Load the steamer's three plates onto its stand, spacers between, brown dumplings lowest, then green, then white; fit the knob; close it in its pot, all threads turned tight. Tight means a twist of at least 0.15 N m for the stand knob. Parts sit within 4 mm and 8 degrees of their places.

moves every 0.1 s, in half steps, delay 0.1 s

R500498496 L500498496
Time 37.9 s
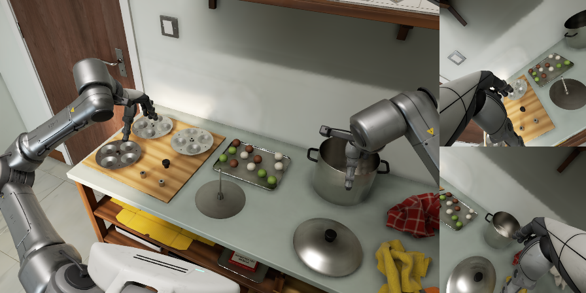C539 R583638405500600500545500589103t509490633i525612635m507613635r489613631e618626319 L445640452500600500454500411104t509510633i525388635m507387635r489387631e367643404

B502503501
B506511505
B511522510
B516533514
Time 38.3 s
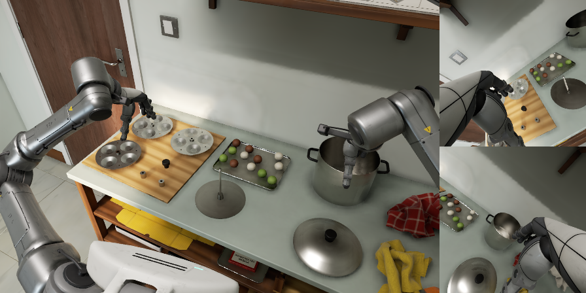C539 R580638409499600500544500590103t509490633i525612635m507613635r489613631e614626325 L441639454499600500456500410104t509510633i525388635m507387635r489387631e363643407

B521542518
B524550522
B526555525
B528558526
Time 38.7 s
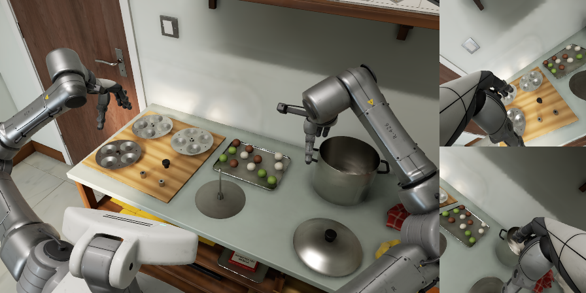C539 R560639432500600500539500592103t509490633i525612635m507613635r489613631e603626344 L420640469500600500460500408104t509510633i525388635m507387635r489387631e348643415

B528558526
B528557525
B526553523
B523547521
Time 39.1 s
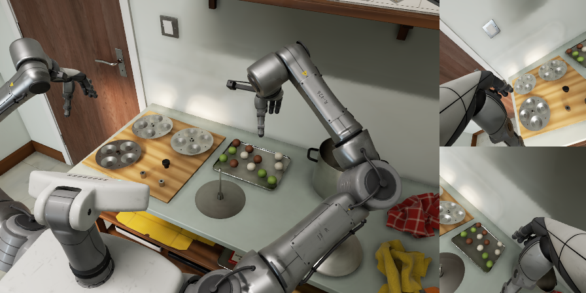C539 R528638463500600500532500595103t509490633i525612635m507613635r489613631e576626382 L385640488500600500468500405104t509510633i525388635m507387635r489387631e315643429

B519539518
B514529513
B509518508
B504508503
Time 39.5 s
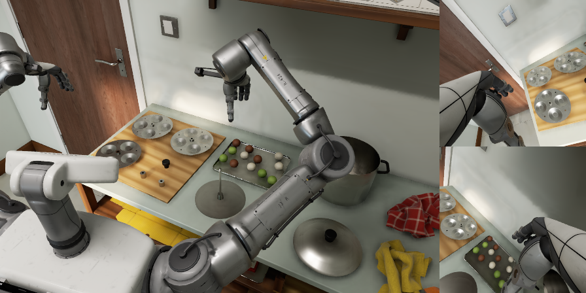C539 R512638476500600499528500596103t509490633i525612635m507613635r489613631e565626396 L368640496500600500472500404104t509510633i525388635m507387635r489387631e303643434

hold
hold
hold
hold
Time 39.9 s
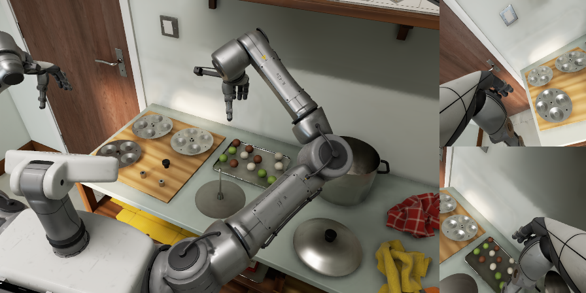C539 R513638476500600500528500596103t509490633i525612635m507613635r489613631e563626398 L368639496500600500472500404104t509510633i525388635m507387635r489387631e301643435

L498500500
Li499500500m500507500r500502500
Li496500500m499528494r499521500
Li493500500m499554474r499555485
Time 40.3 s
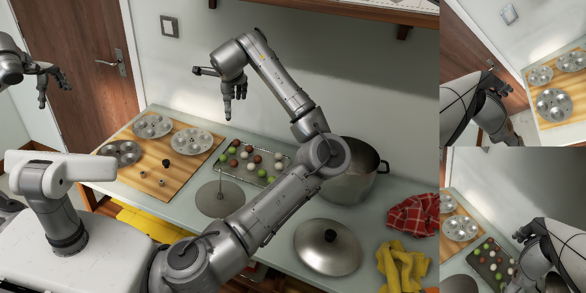C539 R512638477500600500527500596103t509490633i525612635m507613635r489613631e562626399 L368640496500600500472500404101t509510633i523387635m506398634r488393632e300643435

R502498496 Li493500500m500555451r500563458
Lm501533457r501544444
Lm501511476r502516457
Lm501502492
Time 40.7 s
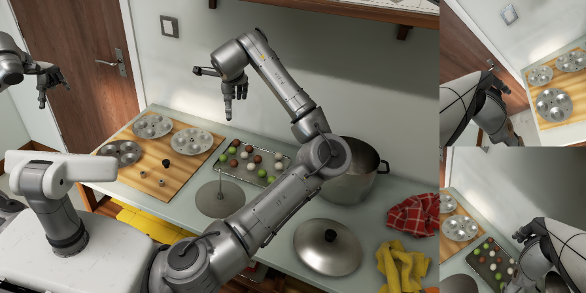C539 R512638477500600500528500596103t509490633i525612635m507613635r489613631e562626399 L368640496500600500472500404074t509510633i517388634m506452586r489457578e300643435

Lm500501494r501500494
hold
Rm500499500
Ri497500500m499484499r500491501
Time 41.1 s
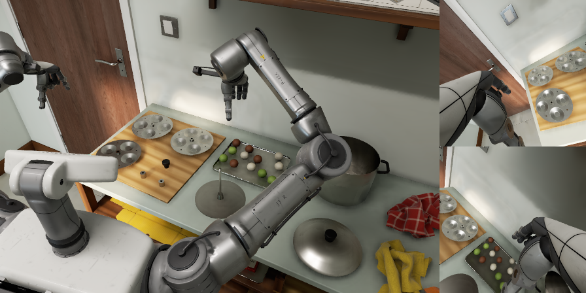C539 R512638477500600500528500596103t509490633i525612635m507613635r489613631e562626399 L368640496500600500472500404074t509510633i517388634m506453580r490457572e300643435

Ri494500500m498457486r499460495
Ri493500499m499442461r500434467
Ri494500499m501454449r500444446
Rm502479461r502473451
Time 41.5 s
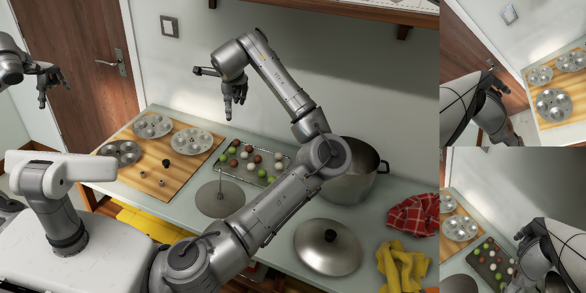C539 R512638477500600500528500596079t509490633i518612634m505558609r487556613e562626399 L368640496500600500472500404074t509510633i517388634m506453580r490457572e300643435

Rm501495482r501496473
Rr501500490
Rr500500495
Rm500500499
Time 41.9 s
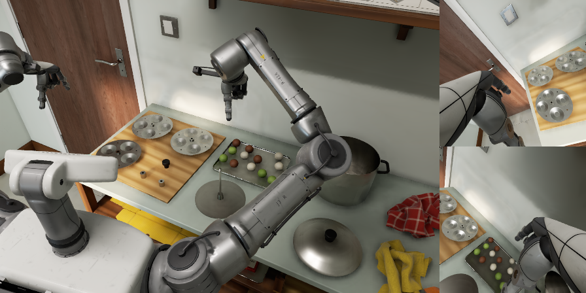C539 R512638477500600500528500596073t509490633i516612634m506547581r489543572e562626399 L368640496500600500472500404074t509510633i517388634m506453580r490457572e300643435

R501502494500500502500
R495508490497500508500
R491514483493500513500
R486520475488502519500
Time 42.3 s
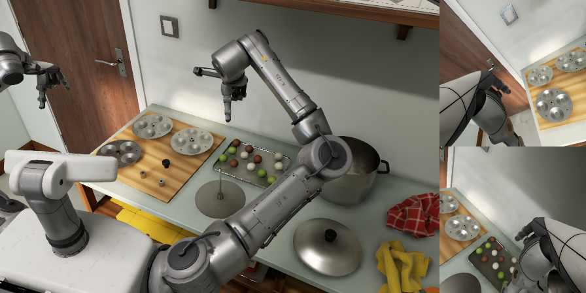C539 R511640475495600497527504596073t509490633i516612634m507547580r489543571e563627398 L368640496500600500472500404074t509510633i517388634m506453580r490457572e300643435

R481526466484504527500e513522491
R476530458481504534500e515528489
R472530449476504540500e517536487
R469526439470506546500e517540487
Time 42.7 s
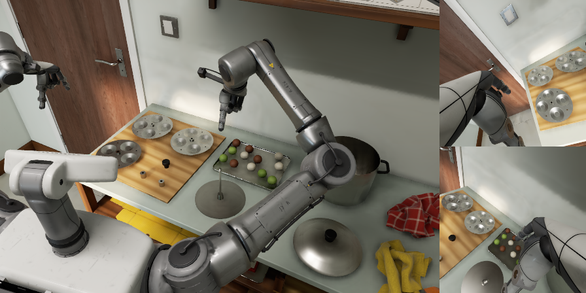C539 R504646466472595484527524593073t509490633i516612634m507547580r489543571e567633396 L368640496500600500472500404074t509510633i517388634m506453580r490457572e300643435

R468518433463508551500e520544484
R464508429459512555500e522546478
R458492434457516560500e520546478
R446470447454522570500e516542481
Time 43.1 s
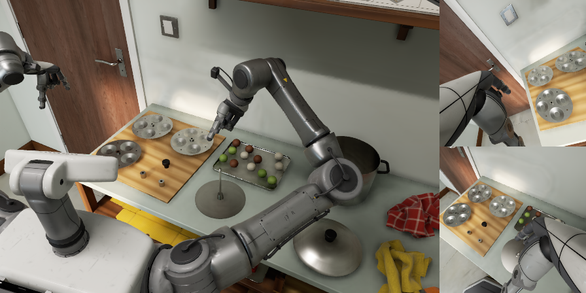C539 R495647451437569465519558580073t509490633i516612634m507547580r489543571e571642391 L368640496500600500472500404074t509510633i517388634m506453580r490457572e300643435

R432438474451534582500e509534489
R421406507442546591500e504524496
R426384542433554596500e497520508
R448374568419560599500e497516508
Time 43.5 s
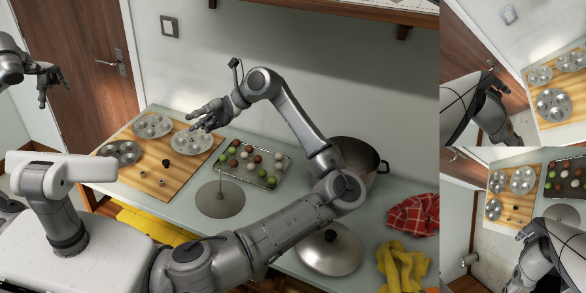C539 R478626452403503476491588546073t509490633i516612634m507547580r489543571e572646390 L368640496500600500472500404074t509510633i517388634m506453580r490457572e301643435

R480380589405558600500e495514510
R512394610395556601500e497514508
R539422628385554602500e495514510
R560460640379550600500e495514512
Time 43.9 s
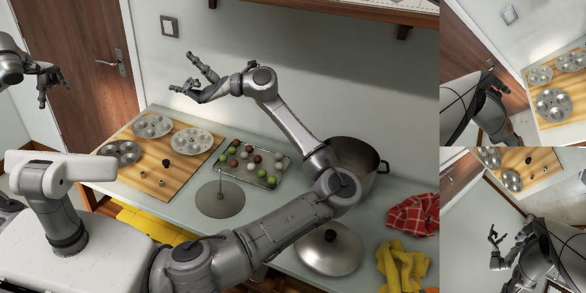C539 R478603474421446529444583499073t509490633i516612634m507547580r489543571e572647391 L368640496500600500472500404074t509510633i517388634m506453580r490457572e300643435

R574500643379546600500e493508511
R578536637383546596500
R577572627385546592500
R575598609392546591500
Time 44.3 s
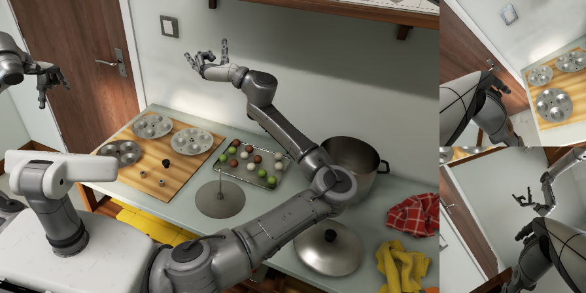C539 R497609510484475595401502483073t509490633i516612634m507547580r489543571e570647394 L368640496500600500472500404074t509510633i517388634m506453580r490457572e300643435

R571624587396548587500
R567640564400552582500
R559648539405554576500
R551650517411556570500e488496517
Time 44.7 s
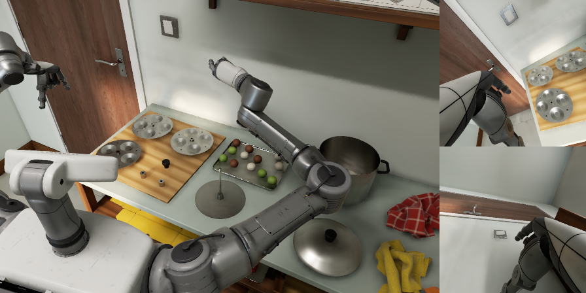C539 R512641525512547588421451537073t509490633i516612634m507547580r489543571e568648397 L368640496500600500472500404074t509510633i517388634m506453580r490457572e300643435

R545646496420558561500e491492513
R538634479427558552500e489490515
R531622467434556544500e489492515
R526608458443552537500e489492515
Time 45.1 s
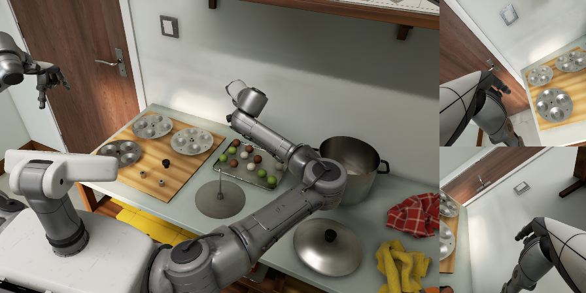C539 R521672521511589544466462586073t509490633i516612634m507547580r489543571e566647399 L368640496500600500472500404074t509510633i517388634m506453580r490457572e300643435

R520590456449548528500e491492511
R518576455456544520500e489496515
R514560459465536515500e491500513
R511546465473530512500e493500509
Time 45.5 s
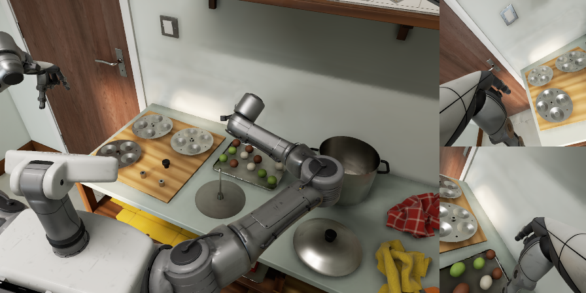C539 R524690511503599511501489599073t509490633i516612634m507547580r489543571e565646400 L368640496500600500472500404074t509510633i517388634m506453580r490457572e300643435

R509532471479522506500e493500509
R506518480486514503500e493500509
R503506490e495498506
R501500494498502500500
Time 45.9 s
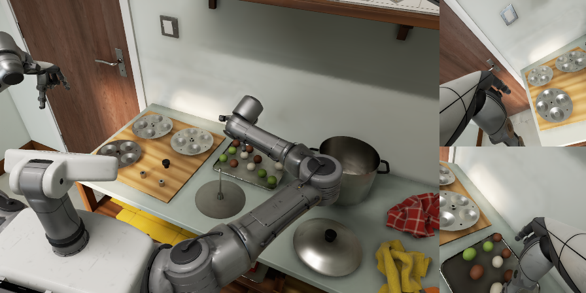C539 R525695506500600500512500599073t509490633i516612634m507547580r489543571e565646401 L368640496500600500472500404074t509510633i517388634m506453580r490457572e300643435

R500498496
hold
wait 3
R502496496
hold
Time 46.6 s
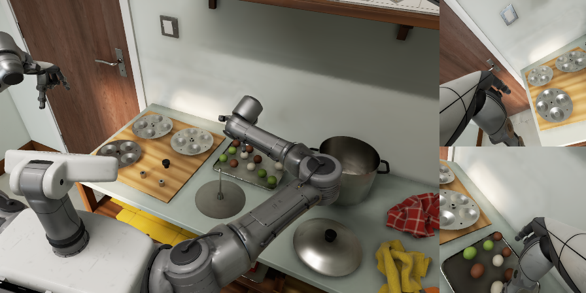C539 R525695506500600500513500599073t509490633i516612634m507547580r489543571e565645401 L368640496500600500472500404074t509510633i517388634m506453580r490457572e300643435

hold
hold
R504498504500492500500t500504501i500493502 L508516503500506498500t501496501i500507502
R509498515500486500500t501507501i500489502 L515538509498512496500t501493501i499510502
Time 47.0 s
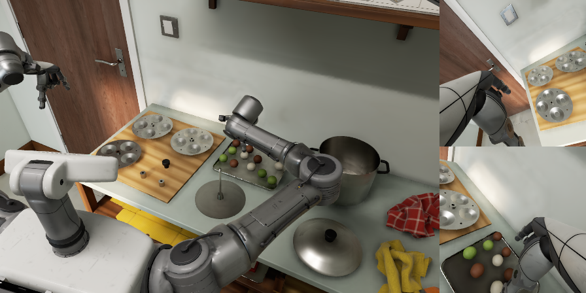C539 R525695506500600500511500599072t509491633i516611634m507547580r489543571e565645401 L368641496501600500471500404072t509509633i517389634m506453580r490457572e300644435

R512498527500478500500t501510500i500487501 L522562518497518492500t502490501i500512501
R515500535502470500500t501510500i500489500 L528580527497522490500t502490500i500511500
R517508538502466500500t501510500i500490500 L532590529497524490500t502491500i500509498
R519520538500466500500t501510500i500490500 L534592527495526490500t502491497i500509494
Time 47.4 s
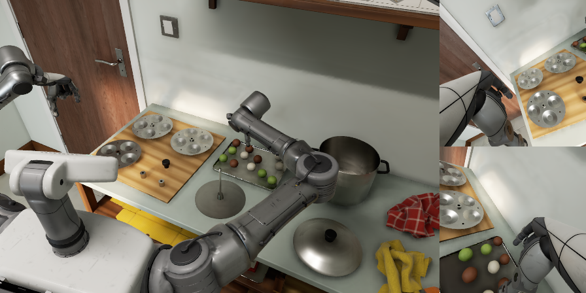C539 R528696514500600500490500600052t511503634i516595636m507547580r489543571e562646404 L374657502507600496456500410052t511497634i516405635m506453580r490457572e300655436

R519542540500466500500t502511500i500489500 L536592527495528490500t502490494i500509491
R519562540502466500500t502510500i500495500 L536592529495526490500t502490491i500509490
R517572538502466500500t501509500i500496500 L535594531493526489500t502490491i500509494
R517570534502470500500t500502500i501495500 L534592529493526489500t502490494i501510497
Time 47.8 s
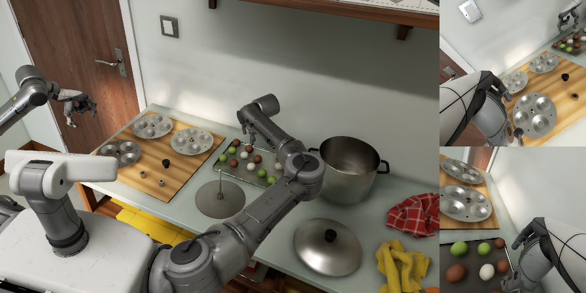C539 R532708523500600499465500594035t513515634i516586636m507547580r489543571e555654412 L382678508513599489439499421032t514483625i516417624m506453580r490457572e305669439

R512554525502478498500t501514498i502481497m500500498r500501498 L534594529493526489500t502491497i501504499
R509536515502486498500t500499500i500499500m500499500r500501500 L536592529495526492500i500503500
R504516504502492498500t500501500i499504500m500500501r500500501 L536592527493526491500t501496500i500503500
Ri499508501 L536590527493526491500t499502503i501508498m500500499r500500499
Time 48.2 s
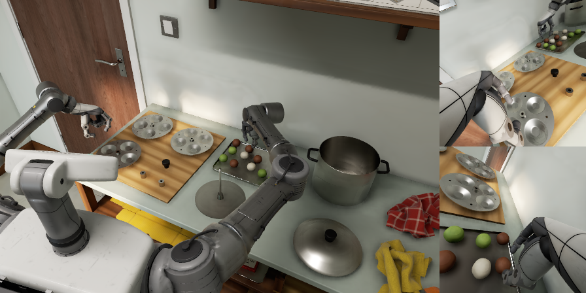C539 R534717527500600500454500589027t513519634i517580635m507547580r489544571e549660417 L389698515517597480424500435021t515475622i517423624m506453580r490457572e313682443

R502498496500500500500i500503500 L534586529493526493500t499506500i500501500m500500501r499500500
R502496496i500501500 L532580525492524495500t500503499i500499500m500500501
L524562518494516495500m500500501
L517538512498510498500t501496499
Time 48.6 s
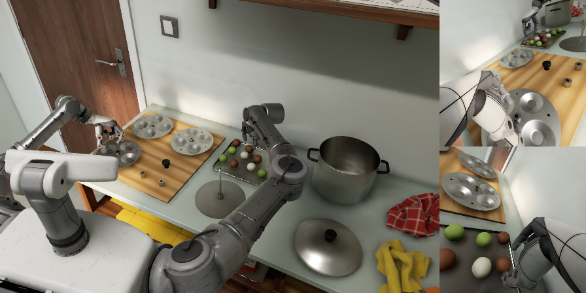C539 R534717527500600500454500589029t513519634i516583635m507547580r489543572e549660418 L396715520517594471414500448023t515478622i517425623m506453581r489457571e324689449

L508516505500506500500t501494499i501505499m500500499r501500499
Lt501485497i502515495m500500497r501499497
L500498498t500498500i499500500m500499500r500499500
Li499495502m500500501r500500501
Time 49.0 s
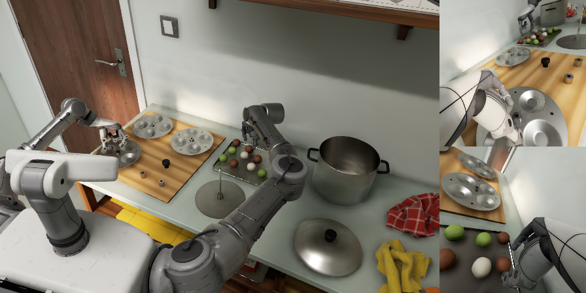C539 R534717527500600500454500589029t513519634i516583635m507547580r489543572e549660417 L397718521516594471413500451008t517468621i519434621m507453578r489456570e326690450

hold
hold
L500494496i500499500
hold
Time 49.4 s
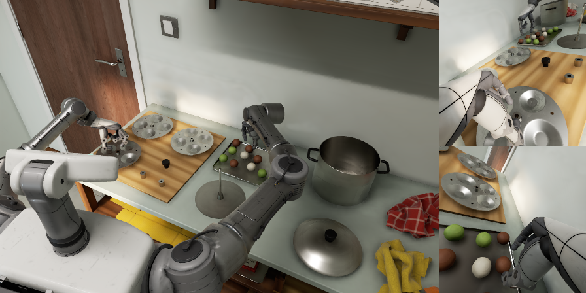C539 R534717527500600500454500589029t513519634i516583635m507547580r489543572e549660418 L397718521516594471413500451018t516473622i517426624m507453580r489457571e326690450

hold
hold
L502514496
L505532494
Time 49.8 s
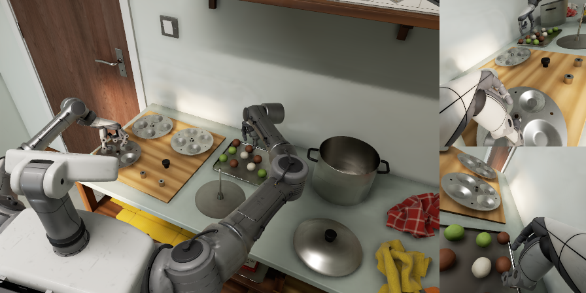C539 R534717527500600500454500589029t513519634i516583635m507547580r489543572e549660418 L397718521516594471413500451018t516474622i517425624m507453580r489457571e326690450

L503534494
L500524498
L500510498
hold
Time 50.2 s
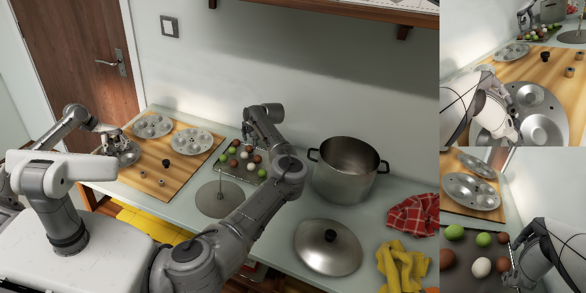C539 R534717527500600500454500589029t513519634i516583635m507547580r489543572e549660418 L397724521516594471413500451018t516474622i517425624m507453580r489457571e326693448

hold
Lt500497500i500504500
Lt501495500i501505500
hold
Lt501495500i501505500
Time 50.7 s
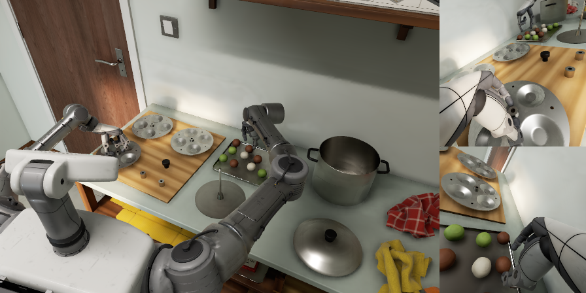C539 R534717527500600500454500589029t513519634i516583635m507547580r489543572e549660418 L397724521516594471413500451012t516470622i518430624m507453580r489457571e326693448

Lt501496500i500505500
Lt501496500i500505500
Lt501496500i500505500
Lt500501500i501505500
Lt500496499i500504498m500500499r500500499
